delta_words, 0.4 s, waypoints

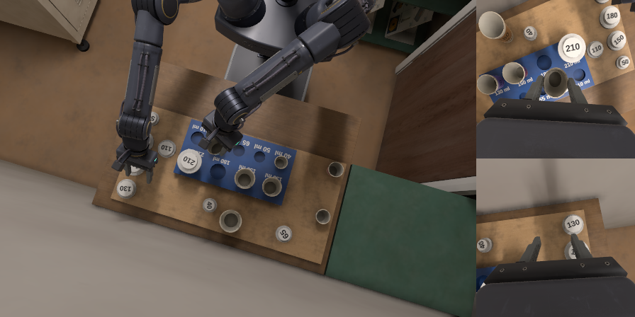R -314 1006 100, -19 84 -52, -94 0 34, 61. L -64 940 185, -23 94 -24, -72 0 70, 49. Base. Camera 1119, 0 99 15, 100 0 0

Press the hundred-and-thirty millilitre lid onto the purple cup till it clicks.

R left 59 down 34 near 27 tipnear 3 cw 3 tipleft 1 L left 68 down 38 away 49 cw 7 close 2 B500500500
